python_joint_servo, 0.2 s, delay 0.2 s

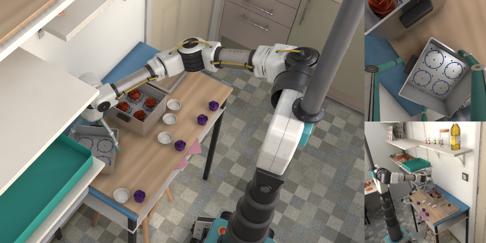R joints 70 9 -87 63 72 -80 -54, 666 -1 54, 0 1 -100, -33 94 1, 175, tips 0 -72 199, 93 50 195, -93 50 196. Torso joints 439. Base. Camera 53 949 1640, 17 -58 -79, -92 -38 8
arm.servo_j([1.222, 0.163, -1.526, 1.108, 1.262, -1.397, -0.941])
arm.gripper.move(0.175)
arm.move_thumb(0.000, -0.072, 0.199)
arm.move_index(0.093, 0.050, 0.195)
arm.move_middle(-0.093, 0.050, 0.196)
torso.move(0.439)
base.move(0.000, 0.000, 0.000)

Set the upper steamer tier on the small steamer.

arm.servo_j([1.261, 0.182, -1.526, 1.160, 1.289, -1.434, -0.888])
arm.gripper.move(0.161)
arm.move_thumb(0.000, -0.071, 0.200)
arm.move_index(0.076, 0.047, 0.201)
arm.move_middle(-0.075, 0.047, 0.202)
torso.move(0.440)
